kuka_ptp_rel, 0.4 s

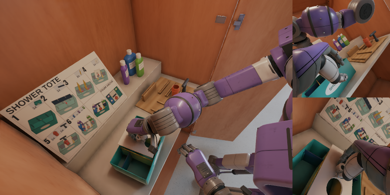R joints 62 -8 -65 90 1 -98 61, 451 158 154, 2 -3 -100, 100 8 2, 18, tips 14 29 124, 21 61 126, 4 64 126, -12 56 122. L joints -36 12 5 141 -104 31 110, 248 110 127, 48 -34 -81, -66 47 -59, 26, tips 15 -27 124, 21 -68 125, 4 -67 125, -13 -67 122. Torso joints 483. Base. Camera 257 346 697, 39 -55 -74, -86 -51 -7

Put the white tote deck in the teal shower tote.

R: PTP_REL {A1 1.53, A2 1.44, A3 -4.22, A4 -1.50, A5 1.95, A6 2.17, A7 5.18}
R: GRIP(3.1)
L: GRIP(26.1)
